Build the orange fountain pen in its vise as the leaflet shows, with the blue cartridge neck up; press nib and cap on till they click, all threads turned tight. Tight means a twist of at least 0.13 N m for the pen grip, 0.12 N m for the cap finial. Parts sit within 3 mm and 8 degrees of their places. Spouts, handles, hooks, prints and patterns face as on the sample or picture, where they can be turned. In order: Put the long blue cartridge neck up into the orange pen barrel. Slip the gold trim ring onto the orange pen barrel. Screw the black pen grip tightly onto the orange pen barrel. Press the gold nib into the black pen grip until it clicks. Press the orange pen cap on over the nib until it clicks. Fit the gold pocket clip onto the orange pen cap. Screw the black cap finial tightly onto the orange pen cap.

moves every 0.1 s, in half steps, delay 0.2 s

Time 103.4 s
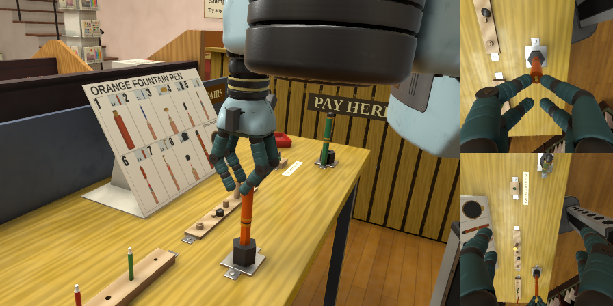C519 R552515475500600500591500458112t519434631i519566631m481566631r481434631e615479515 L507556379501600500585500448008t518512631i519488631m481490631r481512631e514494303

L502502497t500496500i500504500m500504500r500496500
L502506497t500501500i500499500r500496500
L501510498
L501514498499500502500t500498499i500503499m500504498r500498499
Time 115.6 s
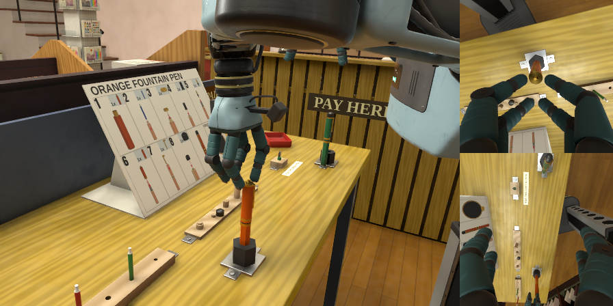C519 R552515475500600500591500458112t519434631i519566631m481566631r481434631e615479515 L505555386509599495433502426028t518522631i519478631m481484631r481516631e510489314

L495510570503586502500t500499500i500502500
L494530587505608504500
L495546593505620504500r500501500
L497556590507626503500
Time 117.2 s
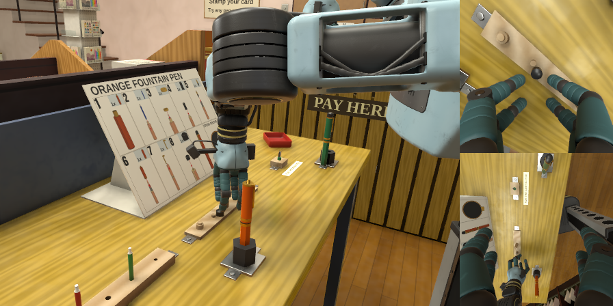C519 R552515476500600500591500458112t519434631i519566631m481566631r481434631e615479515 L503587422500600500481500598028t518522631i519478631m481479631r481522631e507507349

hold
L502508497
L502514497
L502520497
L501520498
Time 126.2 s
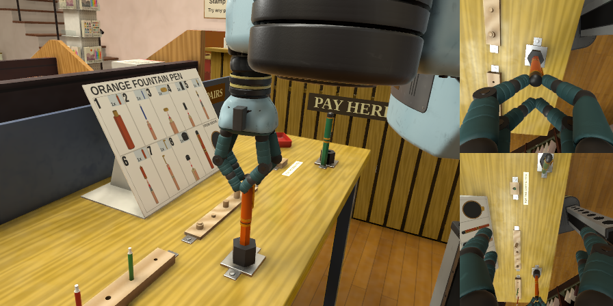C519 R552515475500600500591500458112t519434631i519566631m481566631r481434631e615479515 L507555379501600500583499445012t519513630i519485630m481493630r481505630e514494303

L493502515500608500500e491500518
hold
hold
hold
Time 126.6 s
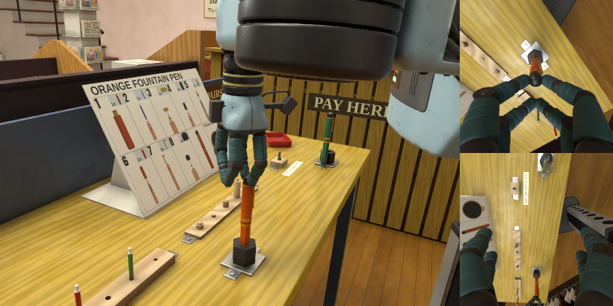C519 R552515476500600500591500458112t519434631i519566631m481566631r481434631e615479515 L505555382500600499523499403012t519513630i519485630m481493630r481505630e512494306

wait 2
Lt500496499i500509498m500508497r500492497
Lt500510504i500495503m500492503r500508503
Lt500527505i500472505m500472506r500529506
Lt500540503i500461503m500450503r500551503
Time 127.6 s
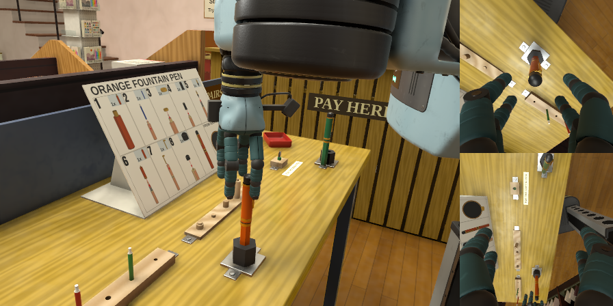C519 R552515475500600500591500458112t519434631i519566631m481566631r481434631e615479515 L505555382500600499518499402090t519554634i519448634m481449635r481552635e512494306

Lt500504499
L502500494500476500500t500489499i500510499m500510499r500489499
L507502488500430500500t500488500
L511502483500388500500t500489500m500511500r500489500
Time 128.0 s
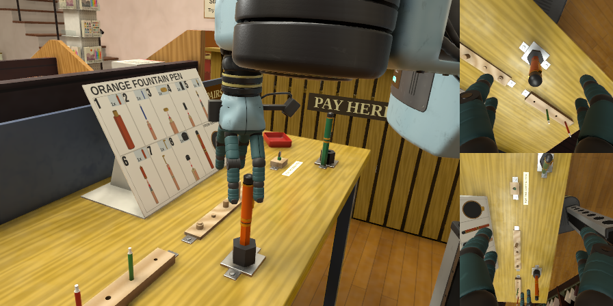C519 R552515475500600500591500458112t519434631i519566631m481566631r481434631e615479515 L505555382500600499519499402112t519565631i519435631m481435631r481566631e512494306

L515504481500364500500t500488500i500510500m500510500r500489500
L519504482500356500500t500488496i500512498m500511499r500488498
L522504485500354500500t500489493i500512495m500511497r500489496e508496486
L525504492500352500500t500485484i500512488m500511490r500488488
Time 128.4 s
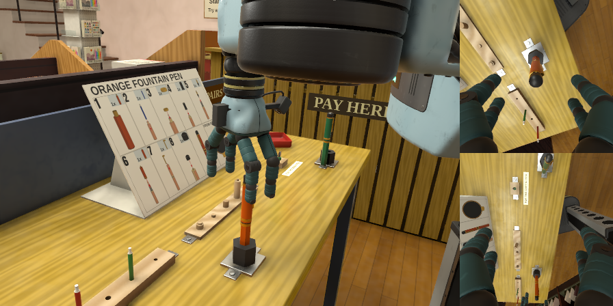C519 R552515475500600500591500458112t519434631i519566631m481566631r481434631e615479515 L506556380501600499571499430084t519549631i519448631m481448632r481551631e514495304

L525504494500352500500t500485484i500517483m500516484r500483483
L526504500500352500500t500487487i500514485m500515484r500485485
L525504504500352500500t500491491i500511488m500512487r500489488
L522504510500352500500t500492495i500508492m500508490r500492492e494498511
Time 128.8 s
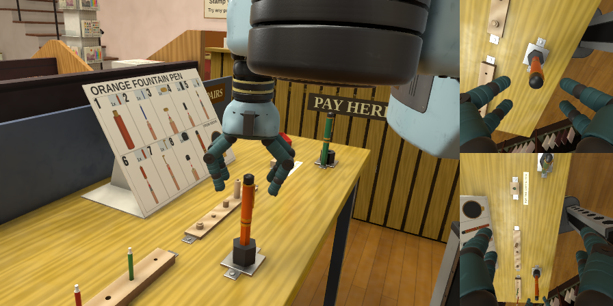C519 R552515475500600500591500458112t519434631i519566631m481566631r481434631e615479515 L510557378501600500600499506048t519530615i519466619m481464621r481534620e515494302

L519506515500352500500t500492497i500508495m500508494r500492495e492496514
L515506517500352500500t500495500i500509498m500508497r500491498e491496518
L512504520500352500500t500499499i500501499m500501499r500499499e489498520
L508504522500352500500t500496499i500503498m500503498r500497498e488498524
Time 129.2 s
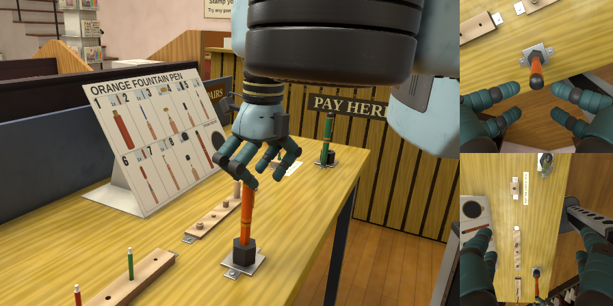C519 R552515475500600500591500458112t519434631i519566631m481566631r481434631e615479515 L513558380501600500562499579027t519520609i519477609m481476610r481523610e513494304

L502502522500352500500t500499499i500501499m500501499r500498499
L497500520500352500500t500498499i500505498m500505498r500495498
L492498519500352500500t500498498i500506497m500506497r500493497
L489498517500352500500t500500501i500500501m500500501r500500501
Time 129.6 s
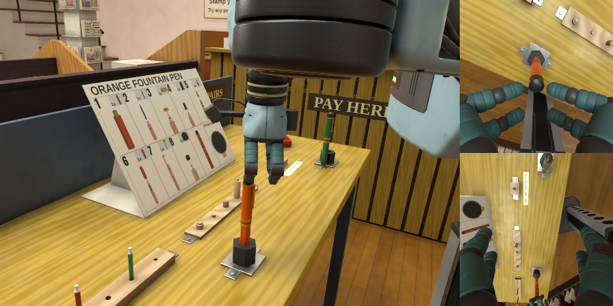C519 R552515475500600500591500458112t519434631i519566631m481566631r481434631e615479515 L514558384500600501493500600022t519518608i519480608m481479608r481520609e512494307

L484500513500352500500t500498500i500501500m500501500r500499500
L483500509500352500500t500501502i500498502m500499502r500502502e495496516
L479500504500352500500
L479498501500352500500m500500501
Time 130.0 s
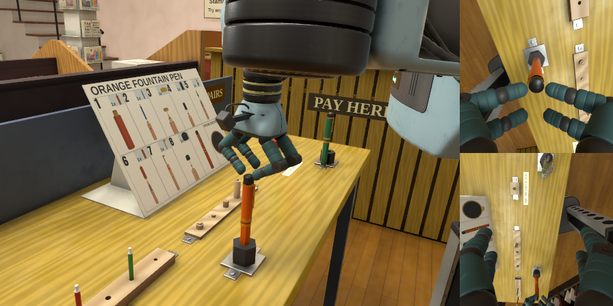C519 R552515475500600500591500458112t519434631i519566631m481566631r481434631e615479515 L512558387500600500415500552018t519517608i519483608m481482608r481517608e510494311

L478500495500352500500i500500501
L479500491500352500500
L481500485500352500500e505496491
L487498482500352500500
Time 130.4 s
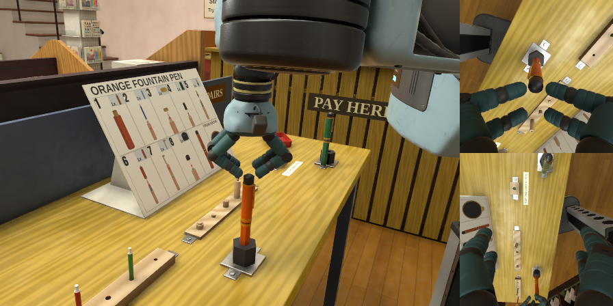C519 R552515476500600500591500458112t519434631i519566631m481566631r481434631e615479515 L508558387500600500404500471019t519518609i519482609m481482609r481517609e510494311

L489498478500352500500
L494498482500376500500
L497500488500422500500
hold
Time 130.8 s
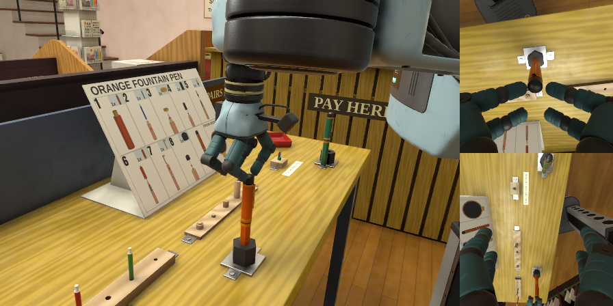C519 R552515475500600500591500458112t519434631i519566631m481566631r481434631e615479515 L505558385500600500458500409019t519518609i519482609m481482609r481517609e511494309

hold
hold
hold
Lt500495500i500505500m500505500r500495500
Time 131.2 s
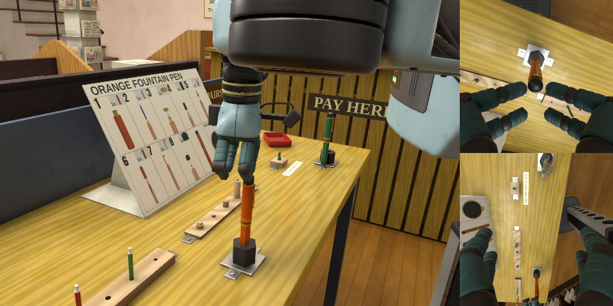C519 R552515475500600500591500458112t519434631i519566631m481566631r481434631e615479515 L505558384500600500481500402019t519518609i519482609m481482609r481517609e512494308

hold
Lt500495500i500505500r500495500
Lt500495500i500505500m500505500r500495500
Lt500499500i500501500m500505500r500495500
Lt500501500r500495500
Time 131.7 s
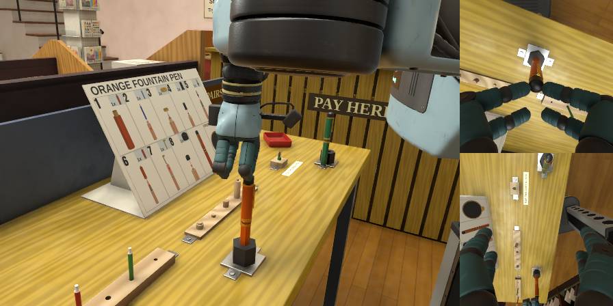C519 R552515475500600500591500458112t519434631i519566631m481566631r481434631e615479515 L505558384500600500481500402011t519513609i519486609m481486609r481513609e512494308

Li500499499m500505500r500495500
Lm500505500r500495500
Li500499500m500505500
Lt500499499i500502499m500501499r500499499
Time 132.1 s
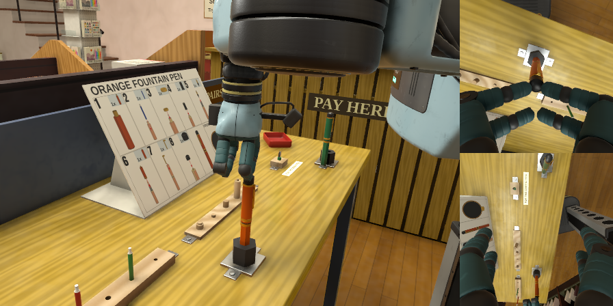C519 R552515475500600500591500458112t519434631i519566631m481566631r481434631e615479515 L505558384500600500481500402010t519513609i519487609m481491609r481507609e512494308

Lt500497498i500505498m500503497r500497497
hold
L501498498500506500500
L503500505500546500500
L506500512502592501500
L510500516502626501500t500497499i500504498m500503498r500496498e493496518
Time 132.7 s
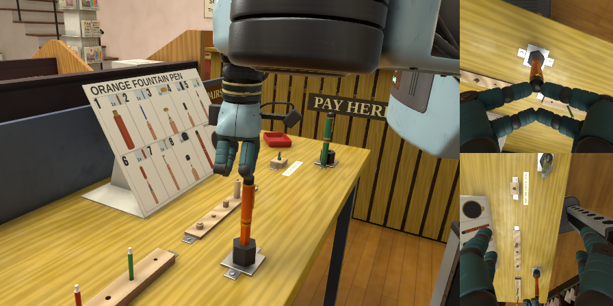C519 R552515475500600500591500458112t519434631i519566631m481566631r481434631e615479515 L505558384500600500479500402007t519512608i519488608m481493608r481506608e512494308

L516500515500642500500m500504497r500496497
L520500513500646500500t500496498i500505497r500495497
L522500510500648500500i500506496m500505496r500495496
L525500504500648500500
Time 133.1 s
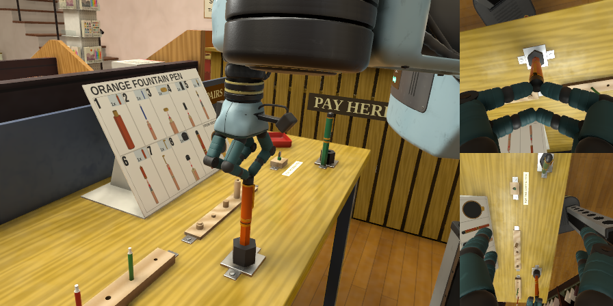C519 R552515475500600500591500458112t519434631i519566631m481566631r481434631e615479515 L506558387500600500422500438007t519512608i519488608m481493608r481505608e510493311

L526500500500648500500t500495497i500508495m500506495r500494495
L525500494500648500500e501500496
L523500490502648501500i500509494m500507495r500493495e503500493
L521500486502648501500e506498487
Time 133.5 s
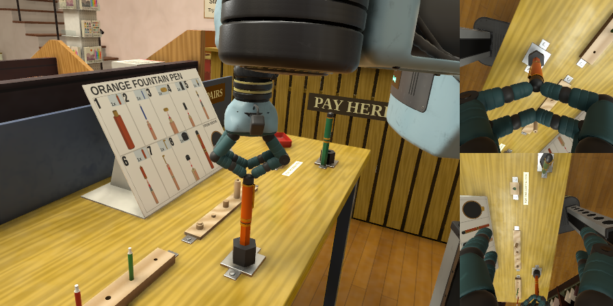C519 R552515476500600500591500458112t519434631i519566631m481566631r481434631e615479515 L510558388500600500401500517007t519512608i519488609m481494607r481505608e510494312

L519500482500648500500e506502487
L515500478500648500500e508500483
L512500476500648500500e510500478
L507500475500648500500e511500480
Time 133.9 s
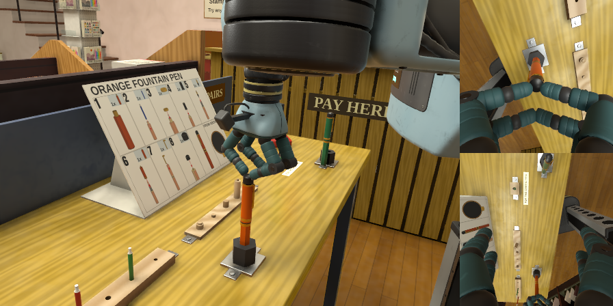C519 R552515475500600500591500458112t519434631i519566631m481566631r481434631e615479515 L513558386500600500448500585007t519512609i519488609m481494607r481505608e511494309

L502500476500648500500e511502480
L496500476500648500500e511502480
L490500477500648500500e511502480
L486500479500648500500e510502485
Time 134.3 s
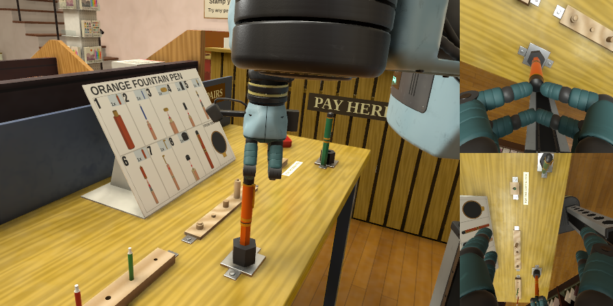C519 R552515475500600500591500458112t519434631i519566631m481566631r481434631e615479515 L514558382500600500529500596007t519512609i519488609m481494607r481505608e513494306

L484502482500648500500e508504483
L482502488500648500500e505504491
L479502491500648500500e502502497
L478500495499650502500
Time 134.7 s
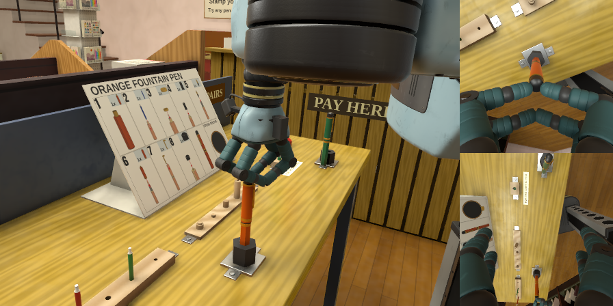C519 R552515475500600500591500458112t519434631i519566631m481566631r481434631e615479515 L512558379500600500591500542007t519512609i519488609m481494607r481505608e514494303

L479500501499650502500
L479500507499648502500
L483502512500648500500e492500514
L486502514500648500500e491498518
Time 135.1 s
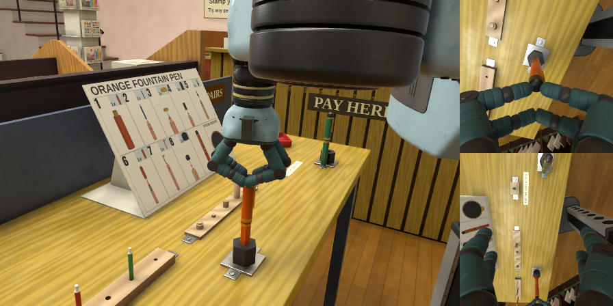C519 R552515475500600500591500458112t519434631i519566631m481566631r481434631e615480515 L508558378500600500595500470007t519512609i519488609m481494607r481505608e514495303

L489502517500642500500e489500520
L494502513500602500500e492500517
hold
hold
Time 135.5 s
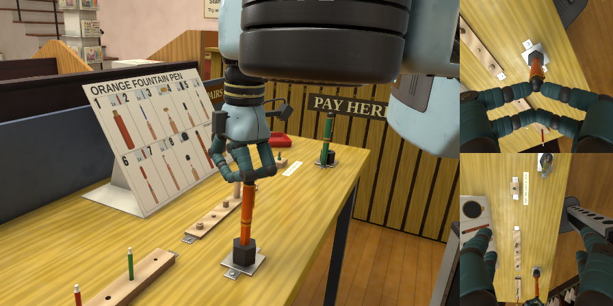C519 R552515475500600500591500458112t519434631i519566631m481566631r481434631e615479515 L505558381500600500533500406007t519512609i519488609m481494607r481505608e513495306

L501500498502506501500
hold
hold
hold
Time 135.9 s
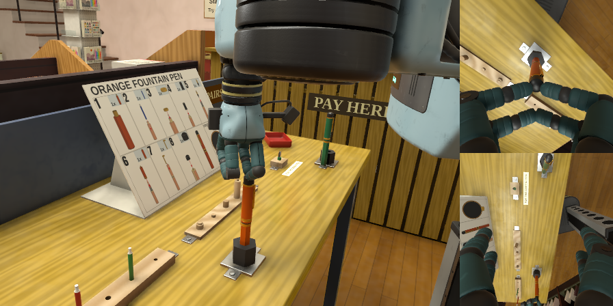C519 R552515476500600500591500458112t519434631i519566631m481566631r481434631e615479515 L505558382500600500518500402007t519512609i519488609m481494607r481505608e513495306

L502500497500498500500t500497499i500505497m500504498r500496498
L502500497500494500500t500501500i500500499m500499500r500499500
L502500497500490500500t500502500i500498500m500498500r500502500
L502502494500480500500t500505500i500495500m500496499r500504499
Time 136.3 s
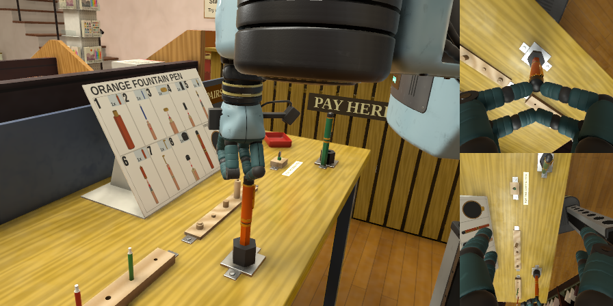C519 R552515475500600500591500458112t519434631i519566631m481566631r481434631e615479515 L505558382500600500519500402007t519512609i519488609m481493608r481505608e513495306

L506500489500444500500t500508501i500492501m500491500r500511500
L510500485500402500500t500504500r500511500
L515498481500372500500t500502500i500497500m500493501r500509501
L518500481500358500500m500496501
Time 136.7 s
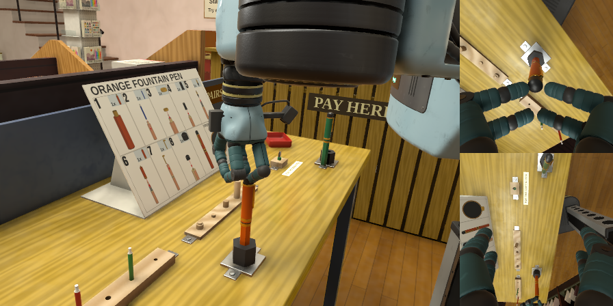C519 R552515475500600500591500458112t519434631i519566631m481566631r481434631e615479515 L505559381500600500544500410020t519518609i519482609m481486608r481513608e513495305

L521500486500356500500i500501500e507496485
L523500490500354500500e505496491
L524498496500354500500e502492494
L526498500500354500500e500494500
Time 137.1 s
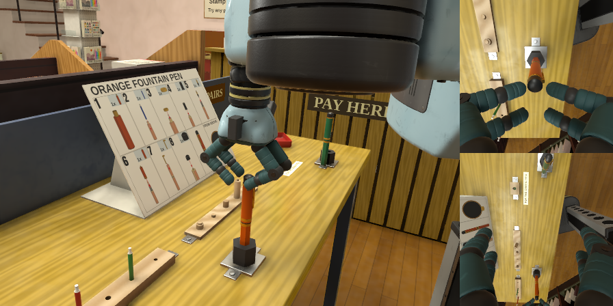C519 R552515475500600500591500458112t519434631i519566631m481566631r481434631e615479515 L508559379500600500595500470020t519518609i519482609m481483609r481518609e514495303

L525498504500354500500
L524500509500354500500
L518498512500354500500
L516498515500352500500
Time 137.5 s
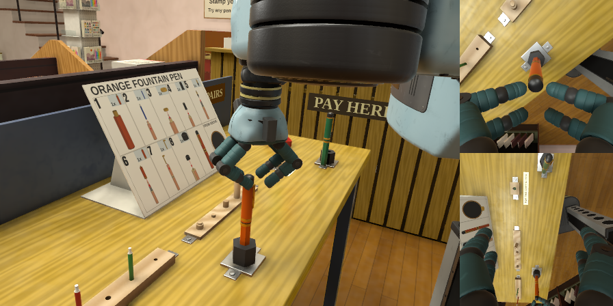C519 R552515475500600500591500458112t519434631i519566631m481566631r481434631e615479515 L512559379500600500591500541020t519518609i519482609m481482609r481518609e514494303

L512498520501354498500e489500520
L508500522501354498500e489496520
L504500521500354500500
L499500520500354500500
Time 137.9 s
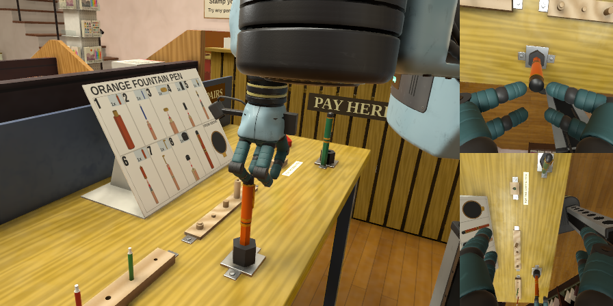C519 R552515475500600500591500458112t519434631i519566631m481566631r481434631e615479515 L514558382500600500531500595020t519518609i519482609m481482609r481518609e513495305

L495500519500354500500
L491500518502354501500
L486500514500352500500e493494518
L483498512500352500500e494496513
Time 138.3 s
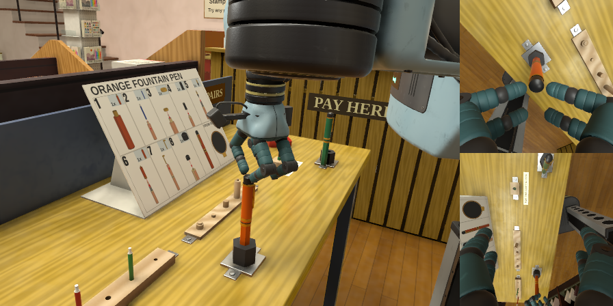C519 R552515476500600500591500458112t519434631i519566631m481566631r481434631e615479515 L513558386500600500441500581020t519518609i519482609m481482609r481518609e511495310

L479498507500354500500e497496507
L479498504500354500500e498498506
L478500498500354500500
L479500494500354500500
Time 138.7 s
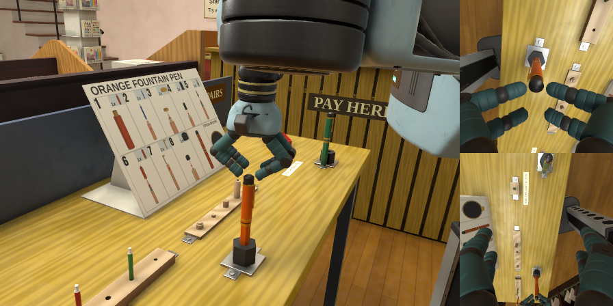C519 R552515476500600500591500458112t519434631i519566631m481566631r481434631e615479515 L510558388500600500401500510020t519518609i519482609m481482609r481518609e510494312

L482500488500354500500
L483500483500354500500
L488498480500354500500
L489498478500362500500e508492483
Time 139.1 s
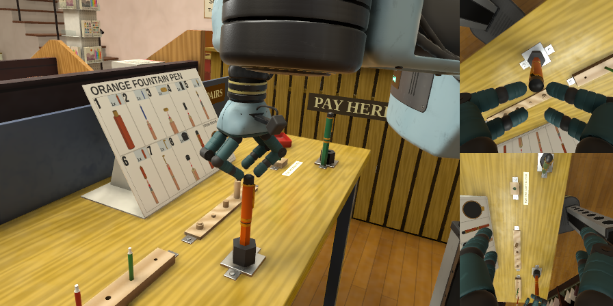C519 R552515476500600500591500458112t519434631i519566631m481566631r481434631e615479515 L506558387500600500426500433020t519518609i519482609m481482609r481518609e511494311

L495498483500400500500e506496487
Le503494493
hold
hold
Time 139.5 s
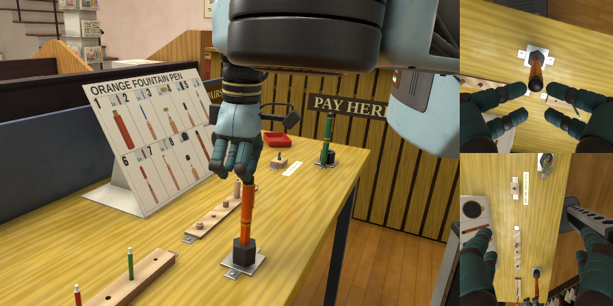C519 R552515475500600500591500458112t519434631i519566631m481566631r481434631e615479515 L505558384500600500479500402020t519518609i519482609m481482609r481518609e512494308

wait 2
Lt500495500i500505500m500505500r500495500
hold
Lt500495500i500505500m500505500
Lt500495500i500505500m500505500r500495500
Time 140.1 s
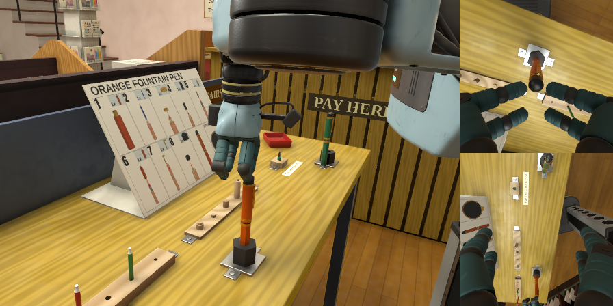C519 R552515475500600500591500458112t519434631i519566631m481566631r481434631e615479515 L505558384500600500481500402016t519516609i519484609m481484609r481516609e512493308

Lt500495500i500505500m500505500r500495500
Lt500495500i500505500m500505500
Lt500501500i500500499m500505500r500495500
Li500500499m500505500r500495500
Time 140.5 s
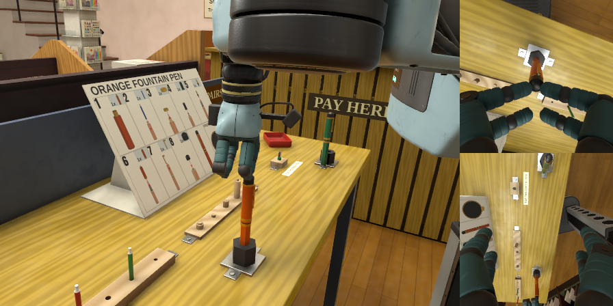C519 R552515475500600500591500458112t519434631i519566631m481566631r481434631e615479515 L505558384500600500481500402007t519511610i519488610m481490609r481510609e512493308

Lm500504500
Lt500496497i500505497m500503497r500497497
L503500502499524502500t500495498r500498497
L507500508499568502500
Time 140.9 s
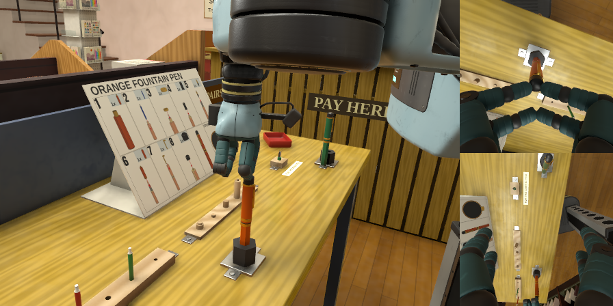C519 R552515475500600500591500458112t519434631i519566631m481566631r481434631e615479515 L505558384500600500481500402008t519512609i519488609m481494610r481507609e512493308

L509500515500608500500i500506497
L513502516500634500500m500503498r500497498
L516502515500642500500t500495497i500507496m500504497r500496497
L521502512500646500500i500508495e494502513
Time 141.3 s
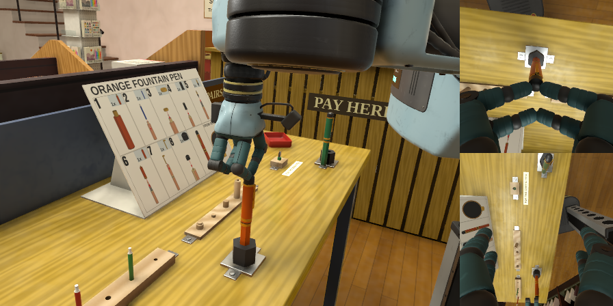C519 R552515475500600500591500458112t519434631i519566631m481566631r481434631e615479515 L506558386500600500445500417007t519511609i519488609m481494608r481507608e511494310

L525502507500646500500e497498507
L526502503500646500500t500494496i500509494m500505496r500495496e498498506
L525502497500646500500
L523502493500646500500t500493495i500511493m500506495r500494495
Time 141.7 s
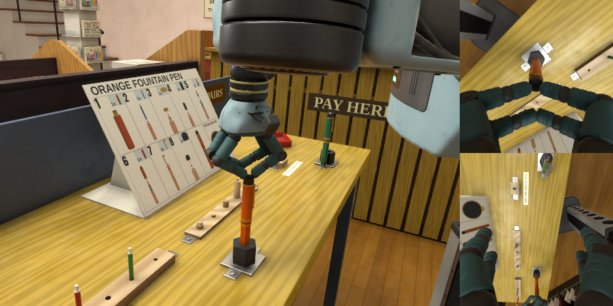C519 R552515476500600500591500458112t519434631i519566631m481566631r481434631e615479515 L509558388500600499401500484007t519511609i519488609m481494607r481506607e510494312

L523502488500646500500
L521502483500646500500t500492495i500512492m500507495r500493495
L518502481501646498500e508498481
L513502477501646498500t500492494i500513491m500508494r500492494
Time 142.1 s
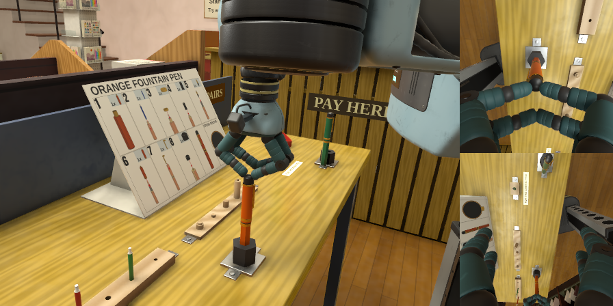C519 R552515476500600500591500458112t519434631i519566631m481566631r481434631e615479515 L512558387499600499422500562007t519511609i519488609m481495607r481506607e510494311

L509502476500646500500
L504502475500646500500t500491493i500514490m500509493r500491493
L500502474500646500500
L494502475498646499500t500490492i500515488m500510492
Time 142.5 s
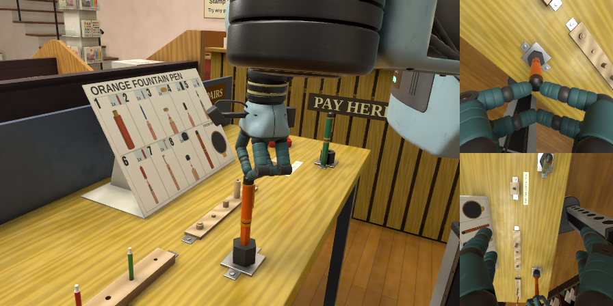C519 R552515475500600500591500458112t519434631i519566631m481566631r481434631e615479515 L514558384499600500494500600007t519511609i519488609m481495607r481506607e512494308

L490502477498644499500i500516488r500490492e510500478
L485502480500646500500e511494480
L483502483500646500500t500489492i500517487m500511491r500489491
L480502487500646500500
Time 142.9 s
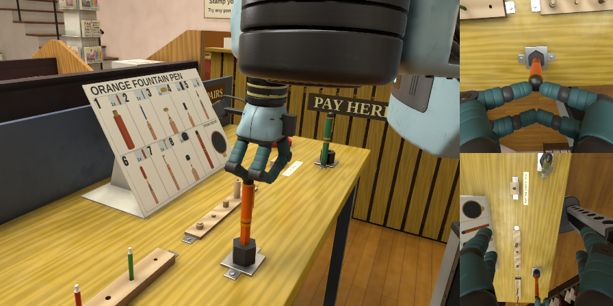C519 R552515475500600500591500458112t519434631i519566631m481566631r481434631e615479515 L513558380499600500569501572007t519511609i519488609m481495607r481505607e514494304

L478502492498646499500t500488491i500518486m500512490r500488490
L477502497498646499500
L482502501498628499500t500488490i500519485m500513489r500487489
L488502503500598500500
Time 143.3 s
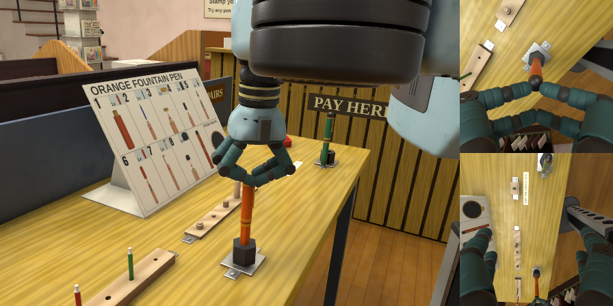C519 R552515475500600500591500458112t519434631i519566631m481566631r481434631e615479515 L510558379499600500600501497007t519511609i519488610m481495607r481505606e514495303

L492502504500570500500t500487489i500520483m500514487r500487488e497494507
L495502503500554500500e497492507
L495502503499548502500i500520482r500486487
L496502502499546502500t500486488i500521481m500515486r500485486
